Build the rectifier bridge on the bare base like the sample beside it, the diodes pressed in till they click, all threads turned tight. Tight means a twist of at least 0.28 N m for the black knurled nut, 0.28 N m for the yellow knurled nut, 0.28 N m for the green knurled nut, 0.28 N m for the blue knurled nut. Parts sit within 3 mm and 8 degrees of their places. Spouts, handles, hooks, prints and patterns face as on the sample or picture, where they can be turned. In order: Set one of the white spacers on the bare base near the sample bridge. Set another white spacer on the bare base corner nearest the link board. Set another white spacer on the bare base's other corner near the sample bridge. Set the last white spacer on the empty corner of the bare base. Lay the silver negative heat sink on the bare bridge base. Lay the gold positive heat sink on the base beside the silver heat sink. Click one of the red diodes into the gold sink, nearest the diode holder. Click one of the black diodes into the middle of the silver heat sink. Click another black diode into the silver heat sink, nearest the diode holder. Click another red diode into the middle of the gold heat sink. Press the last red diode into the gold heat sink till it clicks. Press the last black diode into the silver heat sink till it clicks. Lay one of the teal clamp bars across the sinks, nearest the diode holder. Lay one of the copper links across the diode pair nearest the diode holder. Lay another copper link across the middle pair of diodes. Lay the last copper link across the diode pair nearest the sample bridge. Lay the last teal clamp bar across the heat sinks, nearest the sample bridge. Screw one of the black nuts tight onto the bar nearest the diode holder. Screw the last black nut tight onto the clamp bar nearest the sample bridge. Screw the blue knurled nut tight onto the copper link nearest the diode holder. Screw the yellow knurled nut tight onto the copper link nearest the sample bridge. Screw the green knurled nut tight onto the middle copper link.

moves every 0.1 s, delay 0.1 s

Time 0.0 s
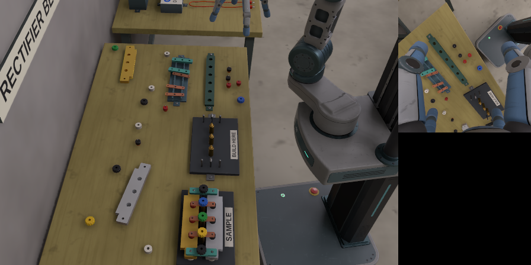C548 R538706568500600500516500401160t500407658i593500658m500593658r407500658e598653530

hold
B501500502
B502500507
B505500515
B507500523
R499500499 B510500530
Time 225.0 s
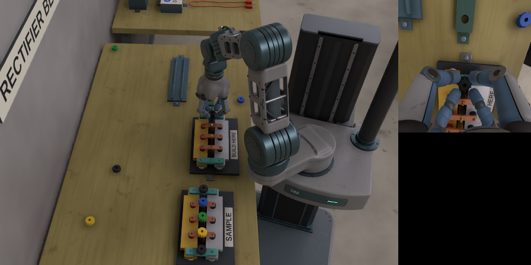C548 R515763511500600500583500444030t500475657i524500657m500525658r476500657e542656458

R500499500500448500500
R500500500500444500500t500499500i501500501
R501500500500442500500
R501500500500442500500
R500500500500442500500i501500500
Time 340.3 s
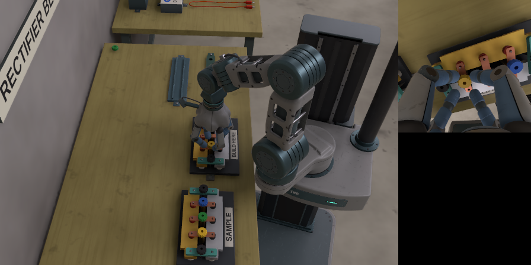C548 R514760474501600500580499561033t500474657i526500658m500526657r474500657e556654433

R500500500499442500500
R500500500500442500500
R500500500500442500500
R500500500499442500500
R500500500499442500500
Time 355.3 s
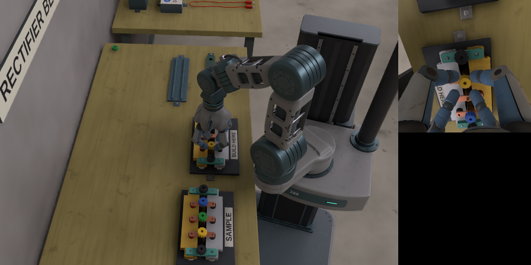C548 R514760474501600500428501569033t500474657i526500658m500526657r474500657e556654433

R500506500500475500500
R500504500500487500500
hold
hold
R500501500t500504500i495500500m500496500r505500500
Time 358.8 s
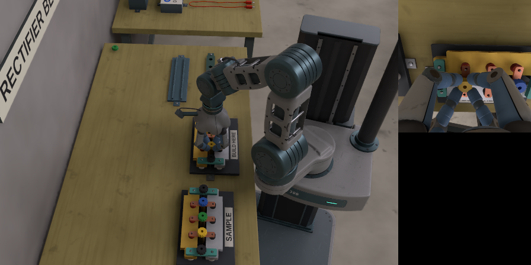C548 R514763474501600500571499570019t500482656i519500657m500520656r481500657e554654434

R501499500500511500500
R501500500500513500500
R501500500500512500500
R501499500500508500500
hold
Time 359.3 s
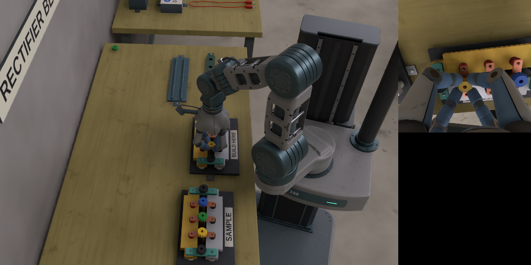C548 R514763474501600500581499558019t500482656i519500657m500520656r481500657e555654434

hold
Rt500520488i465500477m500467478r534500477
R501498500t500507497i487500494m500488494r512500494
R501495500t500499500i501500500m500501500r499500500
R501491500t500497500i503500500m500503500r497500500
R501484500
R501480500500501501500
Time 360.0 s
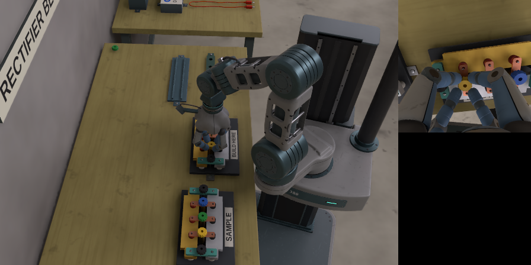C548 R514761474501600500582499557024t500479656i522500658m500522657r479500657e556654432

R500485500t500499500i502500499r498500500
R499491500t500498501i502500500m500501501r498500501
R500495500t500498501i502500500m500502501r498500500
Rt500498501
R500500500r499500500
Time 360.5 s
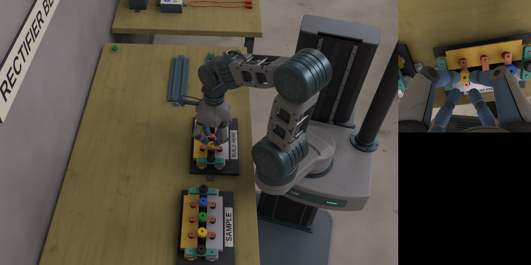C548 R514755474500600500582500557028t500477657i524500657m500524657r476500657e559654430

hold
hold
B495500498
Rr499500500 B485500495
B474500490
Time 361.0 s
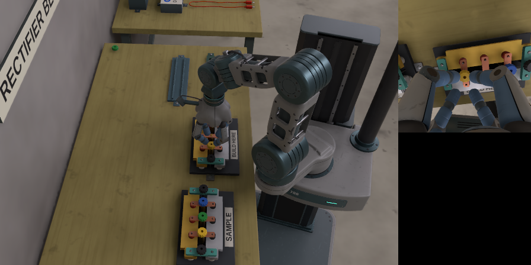C548 R515755475500600500583500556030t500476657i524500657m500524657r476500657e560654433

B465501484
B457501480
B450501480
B443501479
B439502476
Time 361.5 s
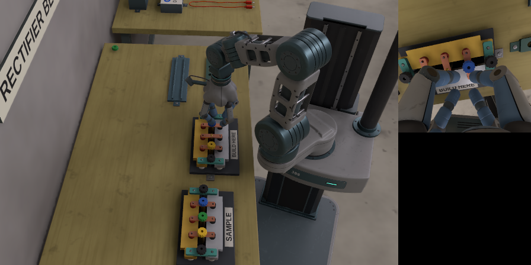C548 R522755502500600500586500551030t500476657i524500657m500524657r475500657e565654459

B436502475
B435502476
B435502478
B437502478
R500500500 B441501480
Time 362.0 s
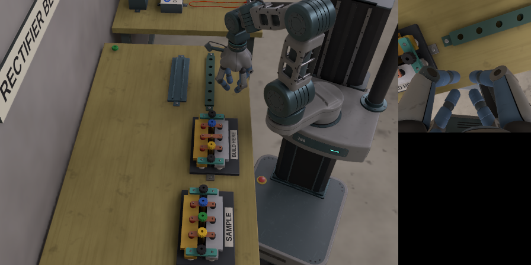C548 R537755543500600500590500543030t500476657i524500657m500524657r475500657e575654496

B447501481
B454501483
B462501485
B470501490
B480500494
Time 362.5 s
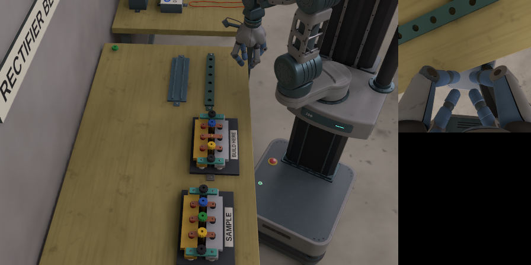C548 R551755572500600500593500536030t500476657i524500657m500524657r475500657e584654520

B491500498
B500500494
B506500482
R500500500 B511500465
B515500450
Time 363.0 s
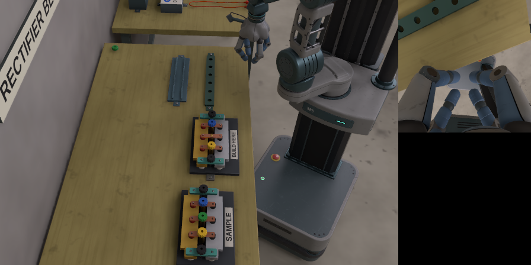C548 R553755577500600500595500533030t500476657i524500657m500524657r475500657e582654522

B518499439
B520499433
R500500501500501500500 B521499431
B521499432
B520499436
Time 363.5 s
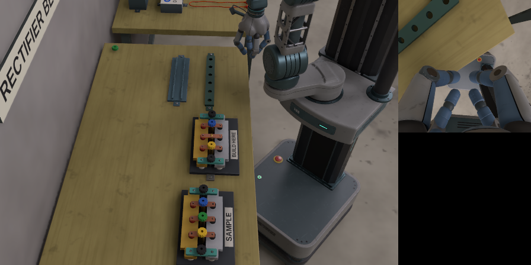C548 R553755586500600500600500508030t500476657i524500657m500524657r475500657e569654526

B517499445
B513499458
B508500473
R500500499 B504500489
R500500499500499500500
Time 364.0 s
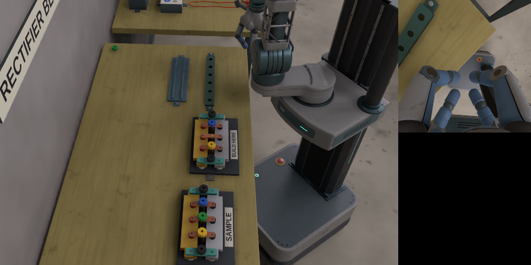C548 R555755592500600500600500492030t500476657i524500657m500524657r475500657e561654529

B500500500
B501500498
B502500495
B502500493
B502500491
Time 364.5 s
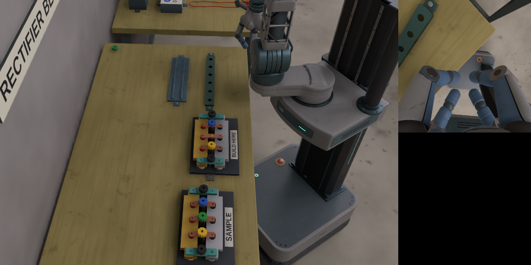C548 R554755592500600500600500492030t500476657i524500657m500524657r475500657e561654529

B503500490
B503500489
B503500488
B504500487
B505500487
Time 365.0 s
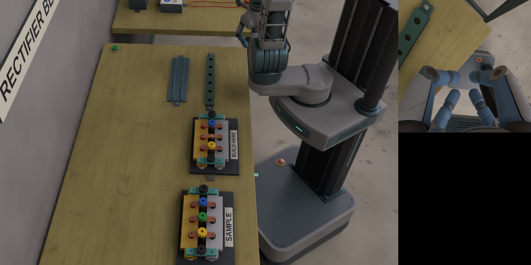C548 R555755593500600500599500487030t500476657i524500657m500524657r475500657e558654531

B505500486
B504500485
B505500484
B505500483
B505500483
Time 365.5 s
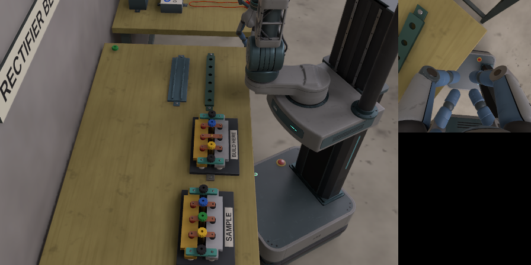C548 R556755595500600500598500482030t500476657i524500657m500524657r475500657e556654533

B505500483
B506500483
B506500483
B505500483
B505500483
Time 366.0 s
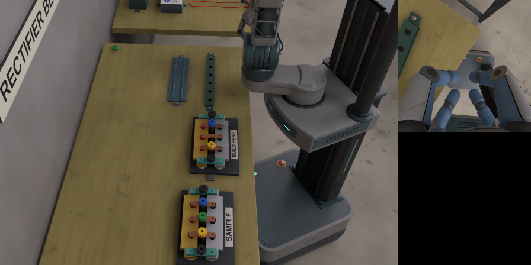C548 R557755597500600500597500475030t500476657i524500657m500524657r475500657e552654535

B505500483
B505500484
B505500485
B505500486
B504500487
